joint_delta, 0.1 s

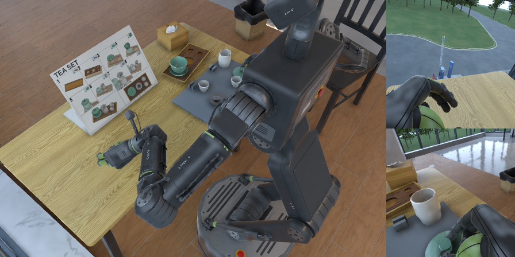R joints -36 46 3 105 -4 -16 111, 367 -394 42, 52 48 -71, 67 -74 0, 6, tips 15 32 124, 16 62 125, 7 44 68, -10 40 60, -21 40 54. L joints 14 68 -48 122 -3 -84 161, 441 402 155, 71 -4 -70, -6 -100 0, 31, tips 15 -24 124, 24 -70 125, 6 -70 125, -10 -40 66, -21 -39 60. Torso joints 450. Base. Camera -215 751 1158, 38 -49 -78, -78 -62 1

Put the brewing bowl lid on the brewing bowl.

R497500502504500498500494t501513496i502487496m500500497r500501497l500501498 L500500500500500500500501t500500500i500500500m501500500r500500500l500500500
